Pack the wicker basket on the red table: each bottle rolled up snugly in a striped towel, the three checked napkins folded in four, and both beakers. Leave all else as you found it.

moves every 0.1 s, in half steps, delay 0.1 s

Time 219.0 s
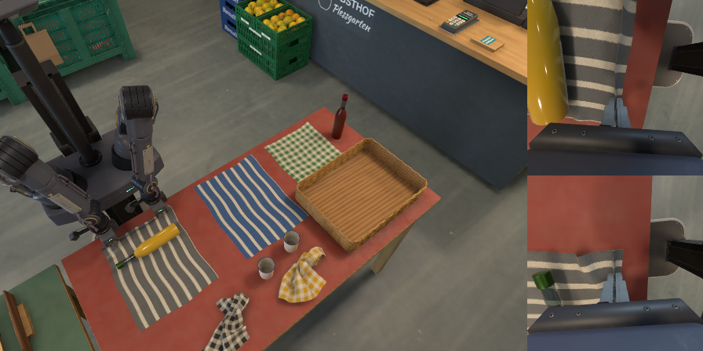C554 R356804394500600500438500578002e339669389 L394804424500600500439500579002e407670441

R503504494 L505502494
hold
hold
R500502500 L500504500
hold
hold
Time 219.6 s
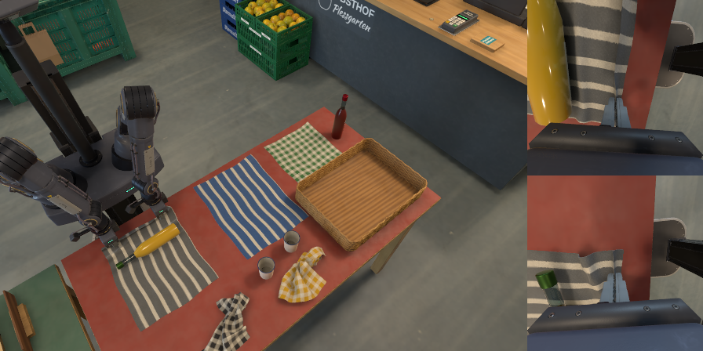C554 R356804393500600500438500578002e338670388 L395804423500600500439500579002e408671441

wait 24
R498498500 L500498500
R500490498 L502492498
R500480498e483484506 L502482498
R500470498500502500500e473478505 L502470498
R502462496e460478496 L502462498502498500500
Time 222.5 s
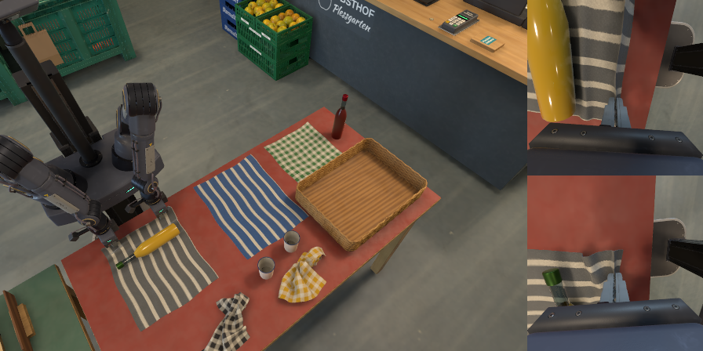C554 R357800392500600500439500579002e334667389 L395801422500600499439500579002e410669446

R505460492e451480488 L505460494
R507460489502500502500 L509462489504500502500
R510462487506500505500 L512464485506500503500
R514466481508500505500 L514466481508500505500
R517470478509500507500 L517470478509500507500
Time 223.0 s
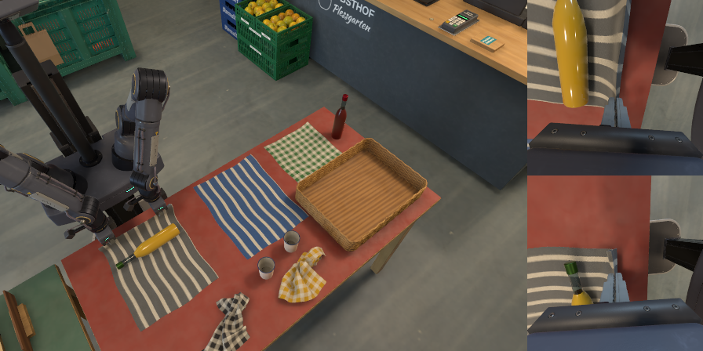C554 R360790389497600503439496579002e322663385 L398790419498600504439495579002e416666456

R517472478509500507500 L519472478509500507500
R519476478509500507500 L517474478509500507500
R519480476511500507500 L517480476509500507500
R519486474511500509500 L519486474511500509500
R519490472511500509500 L521492474511500509500
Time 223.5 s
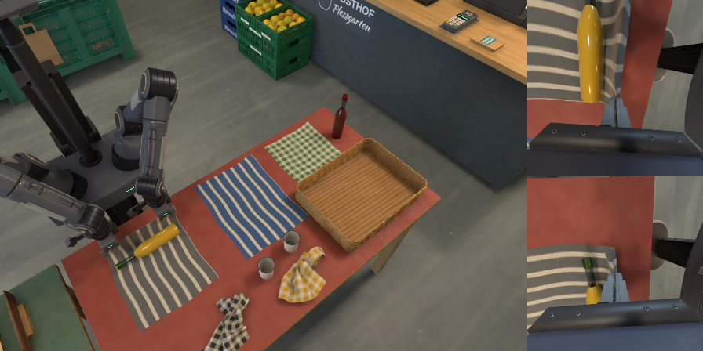C554 R365784382490599513439484578002e320666379 L404784412490599513439483578002e421670457

R521494474511500509500 L521496474511500507500
R521498472511500507500 L521496472511500507500
R519500472509500507500 L521498474511500507500
R519502476509500509500 L519502476509500507500
R517504478509500509500 L517504478509500509500
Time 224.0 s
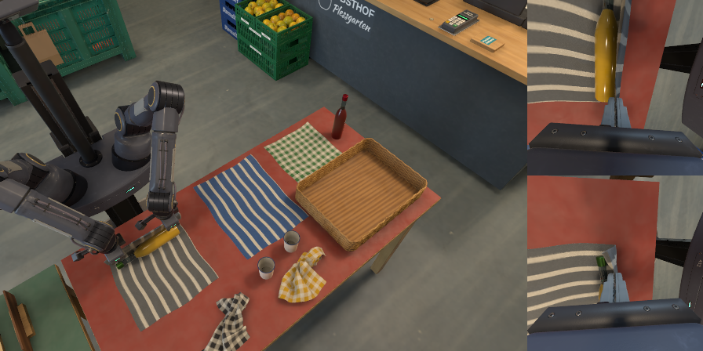C554 R370783375483596522441472576002e324672374 L409784405483596523441472576002e425676452

R514506481509500507500 L516506482509500507500
R512510483509500507500 L514510483509500507500
R510512485509500507500 L512512485509500507500
R510512485509500507500 L512512487509500507500
R510512487509500507500e517536478 L509512489509500505500
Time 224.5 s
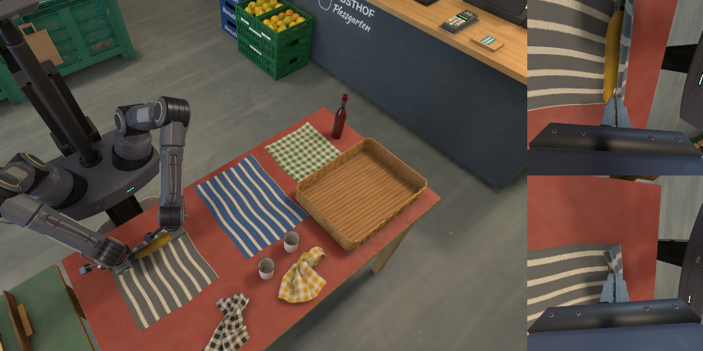C554 R374786370476592531444461573002e330680369 L413786400476592531444460573002e428684445

R507512489507500507500 L509514489508498505500
R505514491506500505500 L507514491506500505500
R505514492506500505500 L507514493506500505500
R505514494 L505512494506500503500
R505514494504500502500 L504512496504500502500
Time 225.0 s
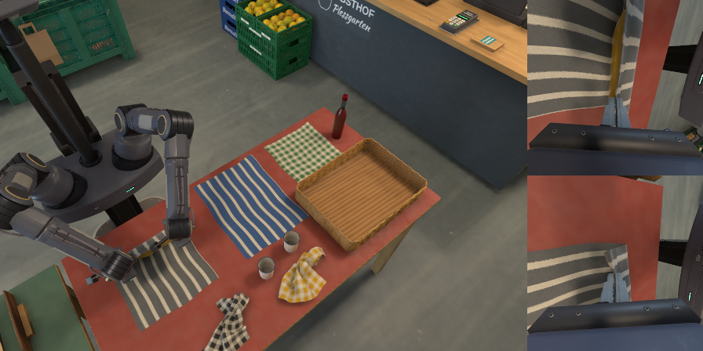C554 R377790367471588537446453570002e336689364 L416791396471588538446452569002e430693438

R503512494504500502500 L502512496502500502500
R500510496 L502510496502500500500
R500506498502500502500 L502508498502500500500
R500502500 L500504500
hold
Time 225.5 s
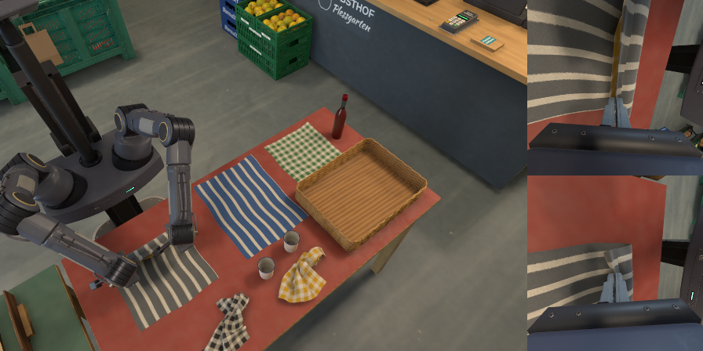C554 R378793365469587539447450569002e337693363 L417793395470587539446450568002e430696436

hold
hold
hold
R500500500 L500500500502500500500
R500500500502500500500 L500500500502500502500
R500502498504500502500 L502500498504500502500
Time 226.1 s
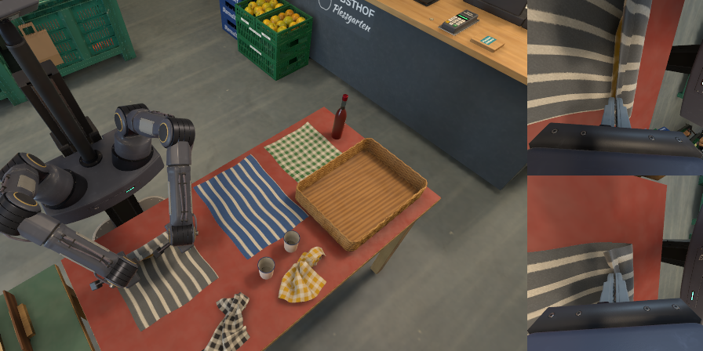C554 R378793365469586540447450568002e338694363 L417793395469586540447450568002e431697436

R502502496504500502500 L502500498504500502500
R503500494504500504500 L502500496506502505500
R503500494506500505500 L505500494506502505500
R505502494506500505500 L505502494506500505500
R505502494506500505500 L505502494506500505500
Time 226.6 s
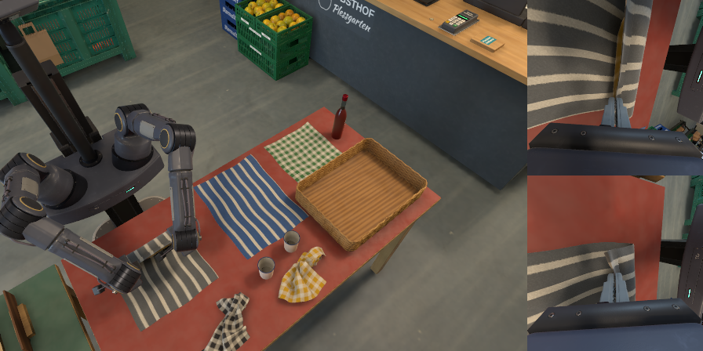C554 R379794363466583544449445566002e340698362 L418794393466583544449444566002e431702433

R505502494506500505500 L505502494506500505500
R505502494506500505500 L503502494506500505500
R503502494506500505500 L502500496506500503500
R502502496504500502500 L502500496506500503500
R502500498504500502500 L502500496
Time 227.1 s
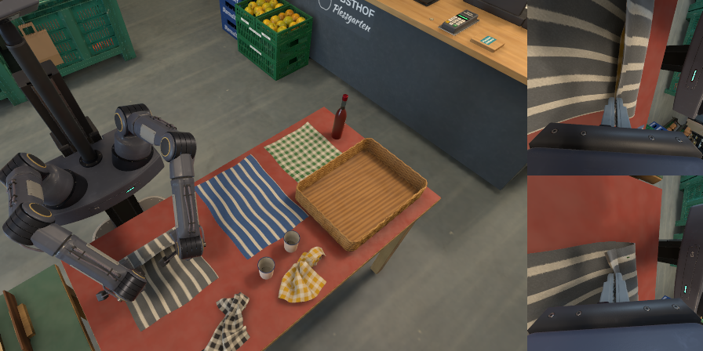C554 R381795362463580548451440563002e343704361 L419794392463579548451439562002e430707430

hold
R500500500
L500498502
hold
R498498502
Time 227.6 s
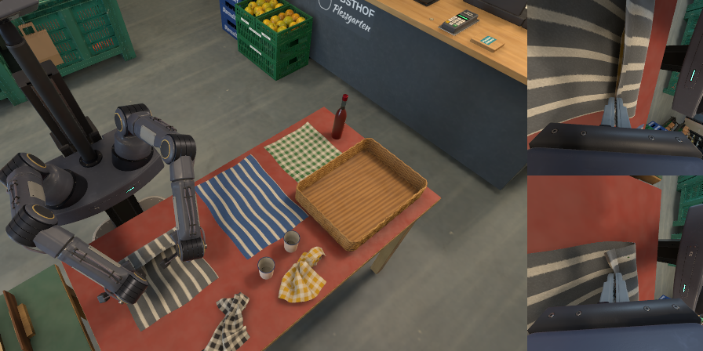C554 R381795361462579549452439562002e344705361 L420795391462579548451439562002e430708429

hold
hold
R498498502500500500520 L498498502502500500520
hold
hold
hold
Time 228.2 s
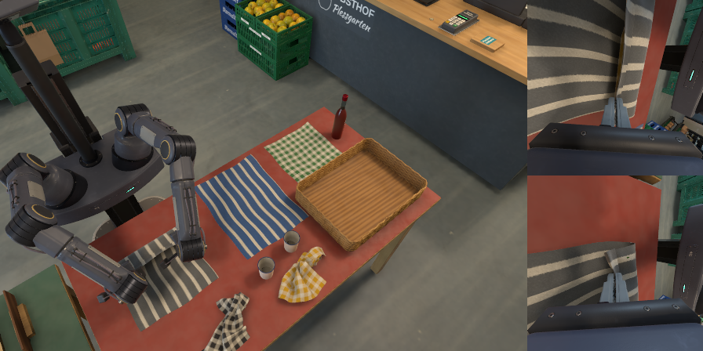C554 R381795361462579549452439562015e343705361 L419794391462578549452438562002e430708429

hold
hold
hold
hold
hold
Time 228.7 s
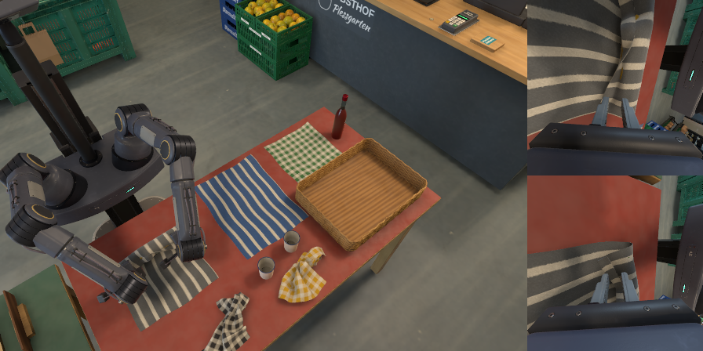C554 R381795361462579549452439562022e343705361 L419794391462578549452438562022e430708429

hold
R502498498 L502496498498500500500
R505494494498500498500 L504494496
R507490491496500498500 L507490491496500498500
R510486487494498495500 L510488487494500495500
R512482485493498493500 L514482485491500495500
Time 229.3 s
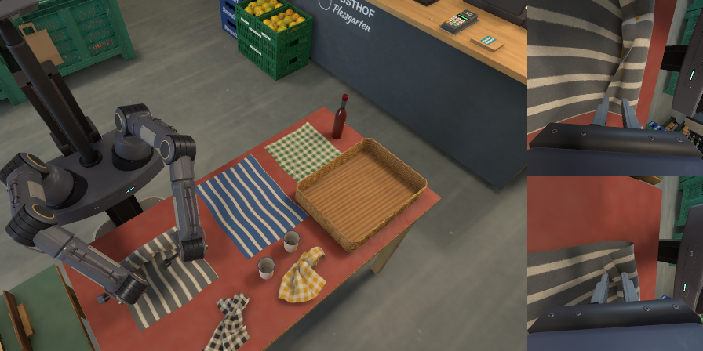C554 R383793359463580547451440563022e344704361 L421793389463580547451440563022e430707429

R514478485491498493500 L517478490489500493500
R509474491489494489500 L518474498487500490500
R506470497488490485500 L519470506483500488500
R504466504484486480500 L520466516481500486500
R501464508482484478500 L522464523480500484500
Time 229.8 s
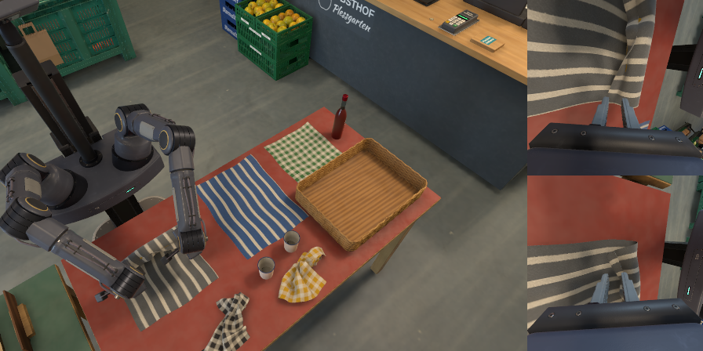C554 R386787357470588537441453565022e340694364 L426787388471588537446453570022e431696437

R499462510482484478500 L521462525478500481500
R499462508482484478500 L521462525478500481500
R501464508484486480500 L519466524479500486500
R499470506486488484500e468466513 L516472520483500488500
R499480506489492489500 L511480513487500490500
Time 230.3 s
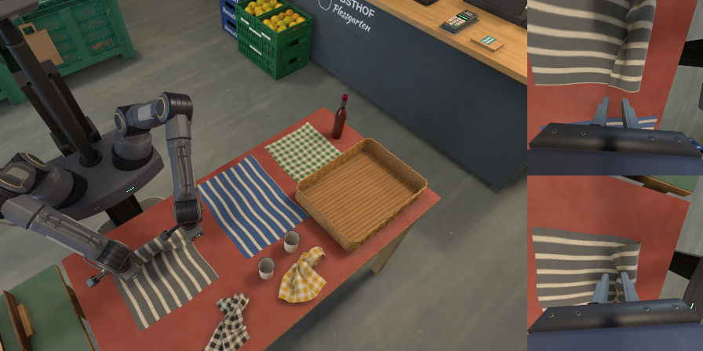C554 R386777359485597518424477561022e330679370 L432777395485597518441477577022e429680452

R500486504493494491500 L505486509493500493500
L502492504
L500496502
hold
hold
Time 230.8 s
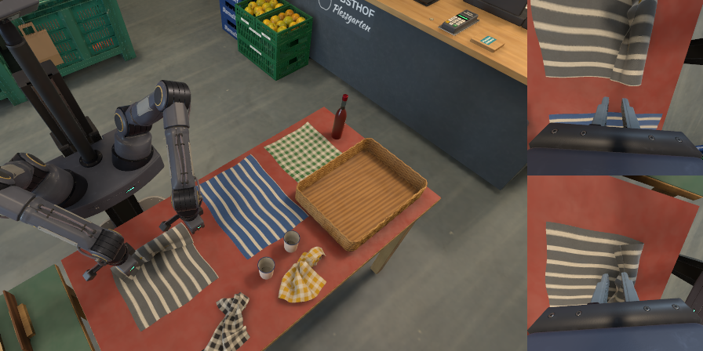C554 R386775359490599513421484559022e328676371 L433775396489598514440483578022e429677455

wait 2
R494498499 L496500502498496500540
R492496495 L492500503498492498540
R489494491498500498500 L486502502500484498540
R485494488 L482504500500478498540
R481494486498500498500 L478506502500472496540
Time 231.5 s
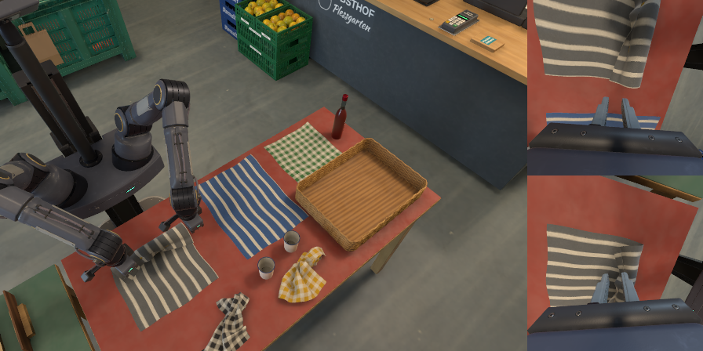C554 R385774358490599513421484559022e326676371 L432775396489599512434484574029e428676455

R480492482496500498500 L473506503498468496532
R478490479 L472506503498466496500
R478492481496500498500 L473506503498466496500
R478492481 L473508503500466496500
R478490481496500498500 L472508503500466496500
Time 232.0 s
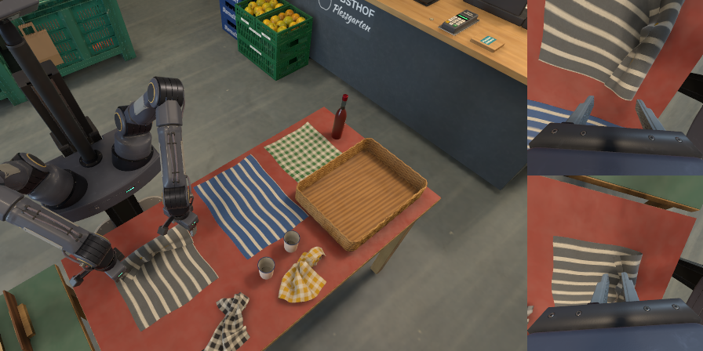C554 R379772352492599510421488559022e320673370 L425778397490599508413487548076e423673454

R478492481 L473506503498466496500
R478492481498500498500 L473506503498468496500
R478490481496500498500 L472506503498466496500
R478490481 L472506503498466496500
R478490481496500498500 L473506503500466496500
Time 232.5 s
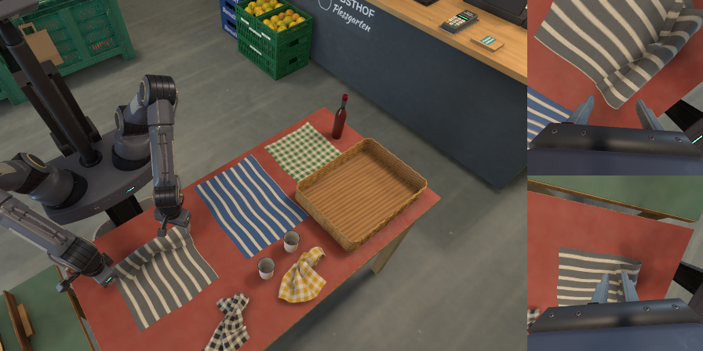C554 R373770347494600507420491560022e315671371 L417780397492600504402491517076e418669453

R480492482496500498500 L473508503500466496500
R480492482496500498500 L473508503498466496500
R478492481496500498500 L473508503498466496500
R478490481 L473506503498466496500
R480490482496500498500 L473506503500466496500
